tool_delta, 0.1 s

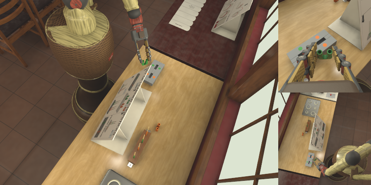R 97 913 729, 28 67 -69, -93 -1 -38, 39. Base. Camera 1021, 6 88 47, 100 -7 0

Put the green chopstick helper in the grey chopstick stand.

R506484505515500487497 B500500500
